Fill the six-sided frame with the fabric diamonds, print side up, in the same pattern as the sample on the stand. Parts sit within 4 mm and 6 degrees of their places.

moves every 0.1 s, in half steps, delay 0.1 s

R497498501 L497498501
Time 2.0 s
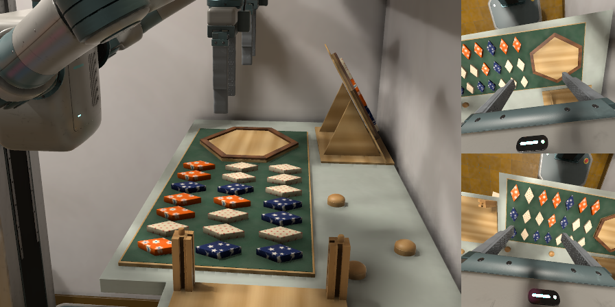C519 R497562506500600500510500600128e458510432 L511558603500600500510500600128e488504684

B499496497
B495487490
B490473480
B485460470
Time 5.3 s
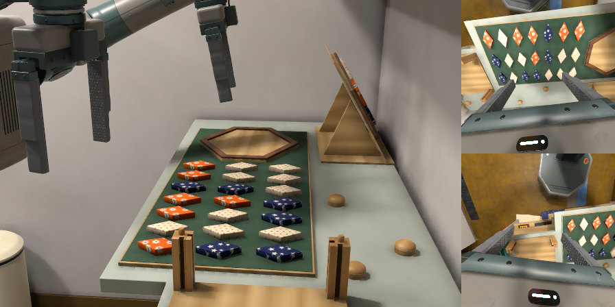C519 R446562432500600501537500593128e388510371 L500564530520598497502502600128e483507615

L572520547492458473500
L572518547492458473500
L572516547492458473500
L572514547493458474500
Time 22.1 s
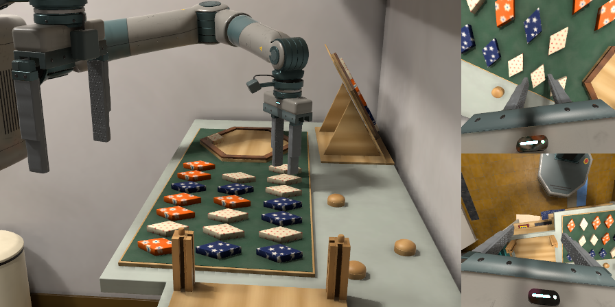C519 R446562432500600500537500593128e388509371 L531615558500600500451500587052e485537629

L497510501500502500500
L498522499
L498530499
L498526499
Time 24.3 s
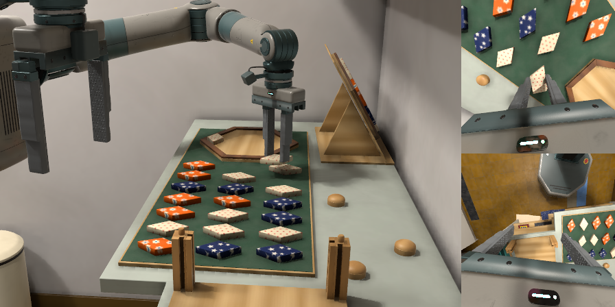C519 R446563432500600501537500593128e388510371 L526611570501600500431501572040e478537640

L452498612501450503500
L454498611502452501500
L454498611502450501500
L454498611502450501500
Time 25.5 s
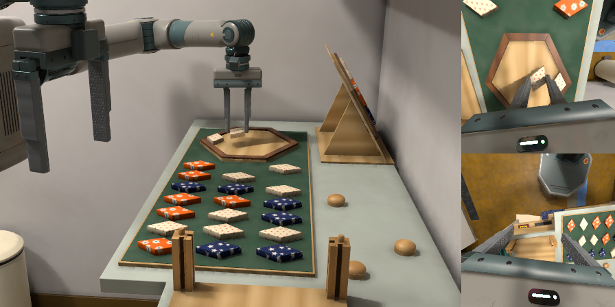C519 R446562432500600501537500593128e388510371 L504611624500600499400500496040e433551675

L468504575500454500500
L476502554500462500500
L484502532500476500500
L490500515502488501500
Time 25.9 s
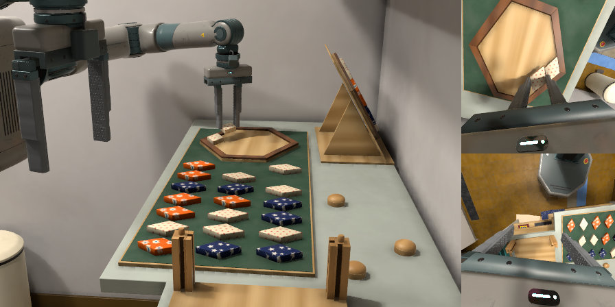C519 R446562432500600501537500593128e388510371 L497613640500600499406500466040e422555678

L495498504
hold
hold
hold
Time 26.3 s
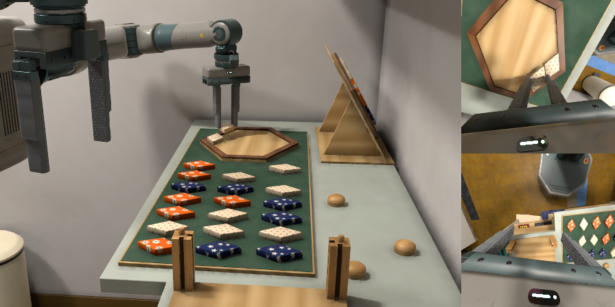C519 R446562432500600500537500593128e388510371 L496613642499600500408499461040e421555679

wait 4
L498506499
L498514499e501510498
L498518499e500506500
L498514499e497506501
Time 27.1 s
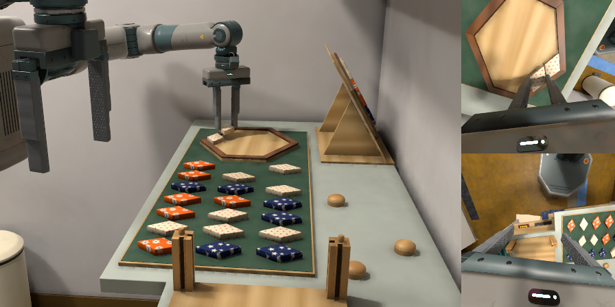C519 R446562432500600500537500593128e388510371 L496614642499600500408499461040e421556679

L494510498
L492504497
L492504497
hold
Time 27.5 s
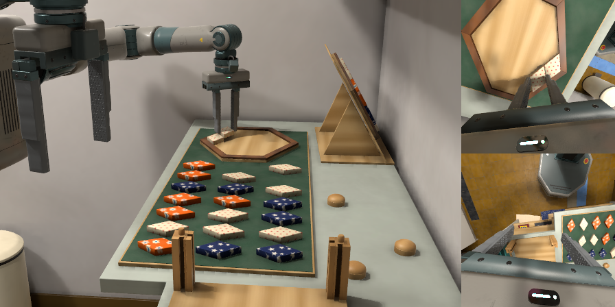C519 R446562432500600500537500593128e388510371 L496616642499600500408499461040e420557679

L498504499
L498502499
hold
L498498499501498498512
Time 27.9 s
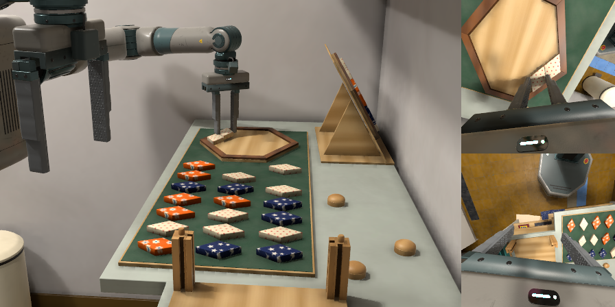C519 R446562432500600500537500593128e388510371 L496617642499600500408499461040e420557679

hold
hold
L498498499500500500500
L498496499
L498488499
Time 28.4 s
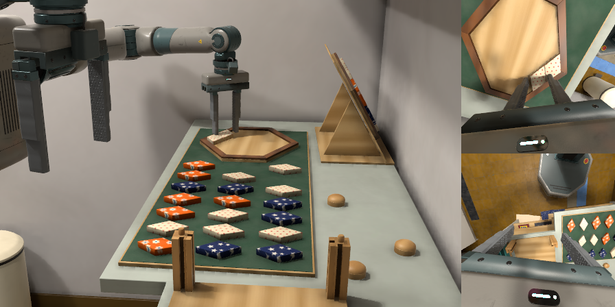C519 R446562432500600500537500593128e388510371 L496617642500600500408500460052e420557679

L497478498500502500500
L497476486500510500500
L498478470500518500500
L500486445500532500500
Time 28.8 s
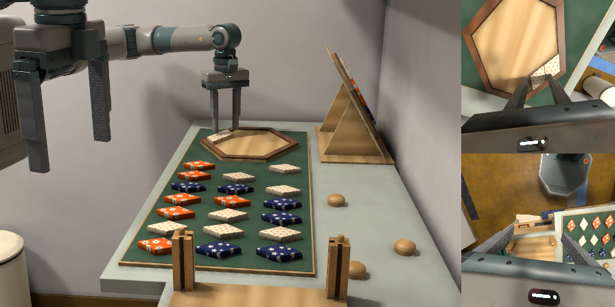C519 R446562432500600500537500593128e388510371 L496615641500600500408500462052e420556679

L503490423500540500500
L505494398500548500500
L505494383498548499500
L504496374498550499500
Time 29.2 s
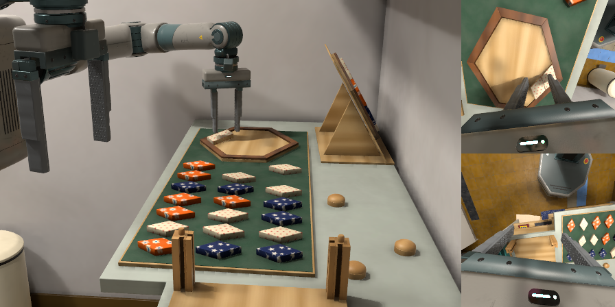C519 R446562432500600500537500593128e388510371 L497613630500600500402500482052e427554677

L504496371498550499500
L502498370500550500500
L504498371499548502500
L504498371499548502500e598460438
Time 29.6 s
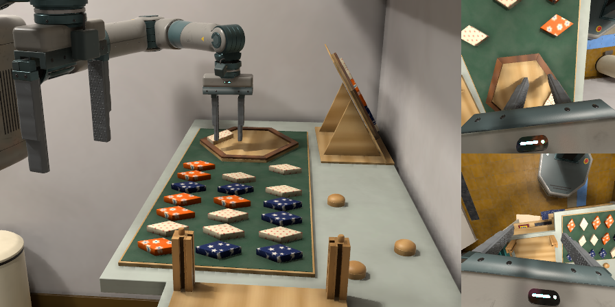C519 R446562432500600500537500593128e388510371 L498613609500600501401500511052e441548671

L504498371497548501500e598458431
L504496371498550499500e598460423
L504496371498550499500e597468418
L504498371498550499500e595472410
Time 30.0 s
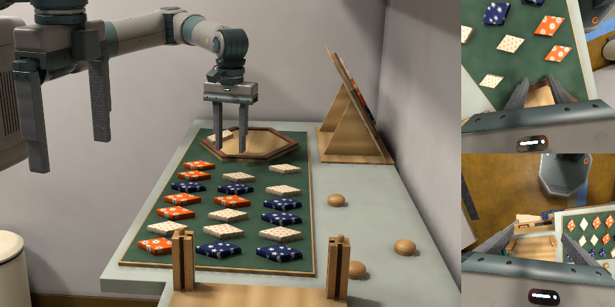C519 R446562432500600500537500593128e388510371 L500613587500600500408500539052e458542660

L504500371498548499500e592474405
L504502371498548499500e588476395
L504502374499548502500e582478394
L502504384499550502500
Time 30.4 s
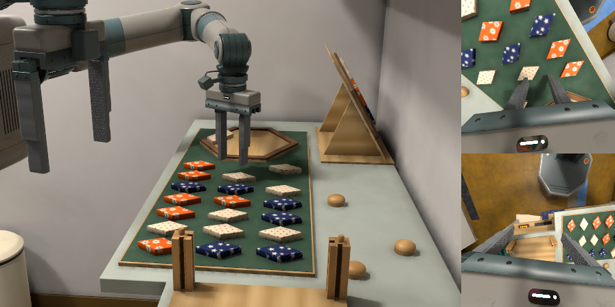C519 R446562432500600500537500593128e388509371 L501613565500600500423500563052e474537645

L502504398500548500500
L502502425498542499500
L501502448498532499500
L500500474498520499500
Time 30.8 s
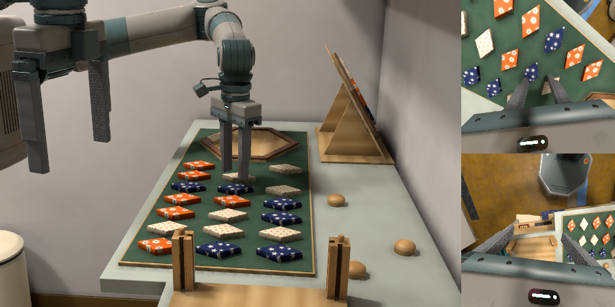C519 R446562432500600500537500593128e388509371 L502614549500600501441499581052e485535629

hold
hold
L498498499
hold
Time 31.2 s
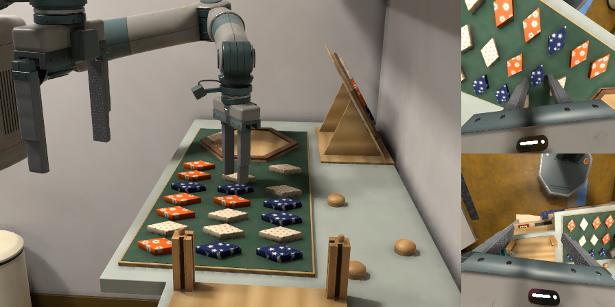C519 R446562432500600501537500593128e388509371 L502615544500600501451500587052e487535626

hold
L498510499
L498522499500498500500
L498530499
L498530499
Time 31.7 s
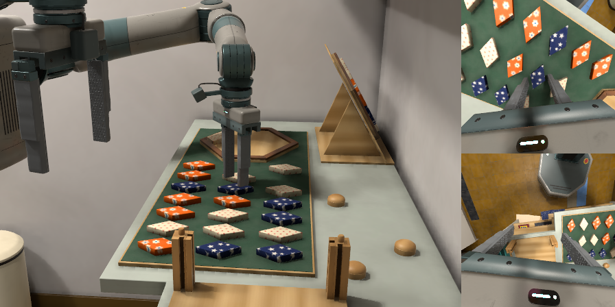C519 R446562432500600501537500593128e388510371 L502617543500600500450500587052e487536626

L498520499
L498512499
hold
hold
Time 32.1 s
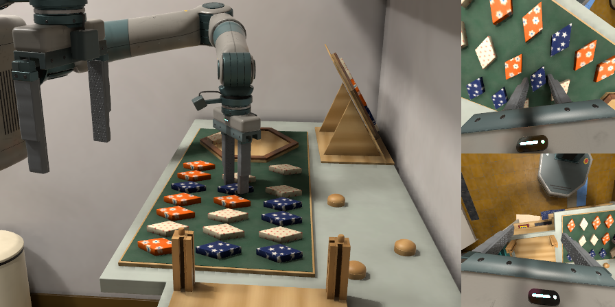C519 R446562432500600501537500593128e388510371 L502621543500600500450500587052e487538625

hold
L499498502500500500460
L499498502500500500460
L499498502500500500460
L498498499498500499490
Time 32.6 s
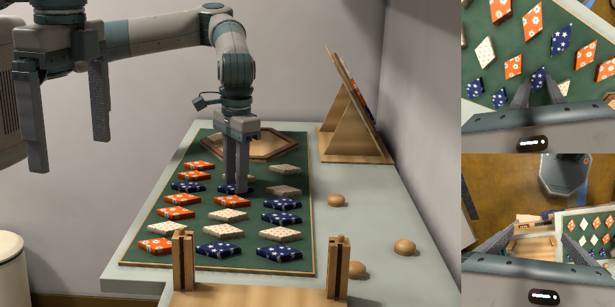C519 R446562432500600501537500593128e388510371 L503621543500600500450500587040e487538625

L498490499498500499490
L497476501500500500490e499486497
L497462508e495476504
L498454521500496500500
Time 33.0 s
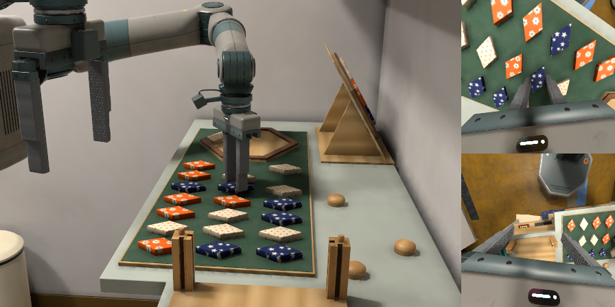C519 R446562432500600501537500593128e388510371 L503619543500600500450500587040e487537626

L501456542500494500500
L501466568500490500500
L502478595500488500500
L503486615500488500500
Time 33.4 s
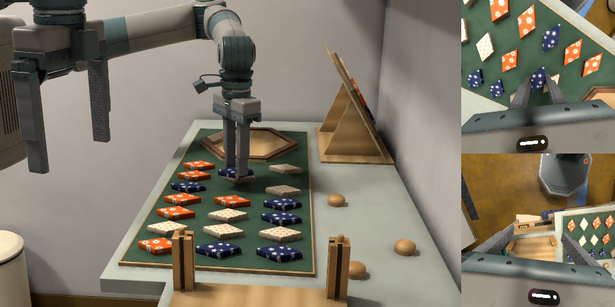C519 R446562432500600501537500593128e388510371 L503612551500600500447500585040e483534631

L505492628500488500500
L506496633502488501500
L505498635502486501500e417520589
L506498633502486501500
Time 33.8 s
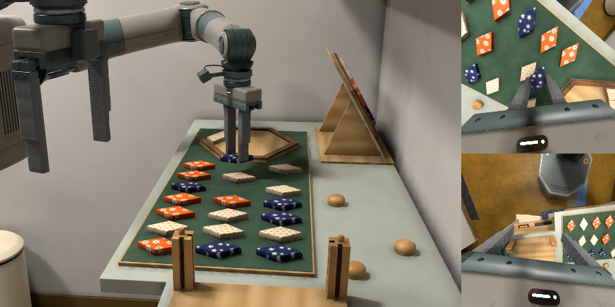C519 R446562432500600501537500593128e388510371 L503611572500600499441501581040e471538648

L504498632503488499500
L504498632503488499500
L503500634503488499500
L505498635500486500500
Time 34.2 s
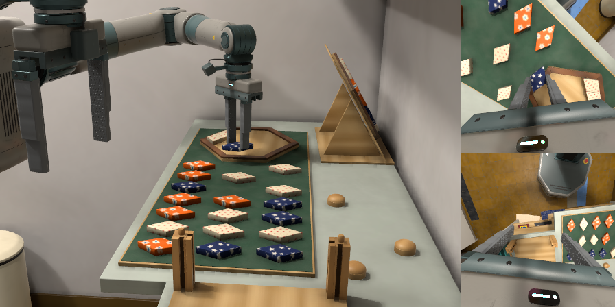C519 R446562432500600501537500593128e388510371 L504611594500600500435500576040e456543662

L503498634500488500500
L506498633503488499500
L506498633503488499500
L506498633503486499500
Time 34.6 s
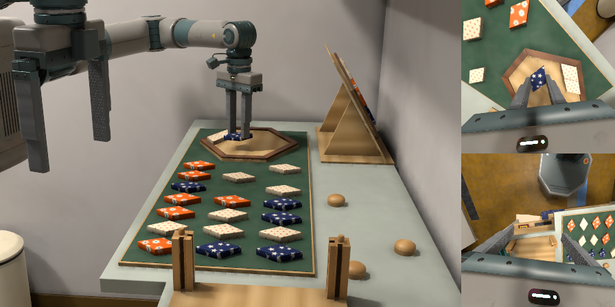C519 R446562432500600501537500593128e388510371 L505611617500600499430501571040e441549671

L504500632503486499500
L504502632503488499500
L503504626503488499500
L503504612501488498500
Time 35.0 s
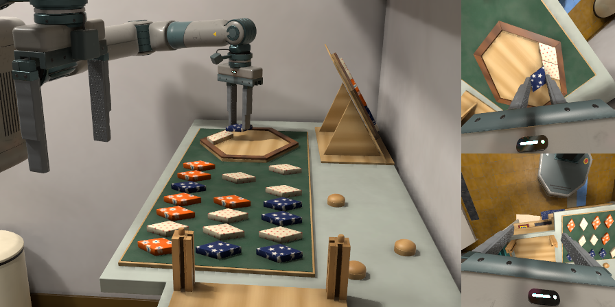C519 R446562432500600501537500593128e388510371 L506612640500600499424500565040e430553676

L503506590501488498500
L500504565501490498500
L501500539
L500498519
